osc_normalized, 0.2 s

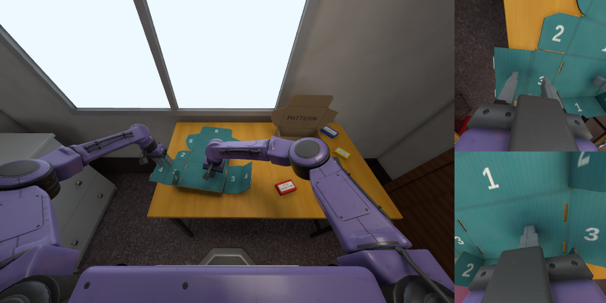R 511 75 775, 3 14 -99, -16 -98 -14, 0. L 561 319 802, -4 -25 -97, -15 -96 26, 50. Base. Head 0 52. Camera 122 0 1456, 62 0 -79, 0 -100 0

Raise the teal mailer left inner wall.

[0.000, 0.000, 0.000, 0.000, 0.000, 0.000, 1.00, -0.033, 0.192, -0.061, -0.017, 0.005, -0.001, -0.06, 0.000, 0.000, 0.000, 0.000, 0.000]
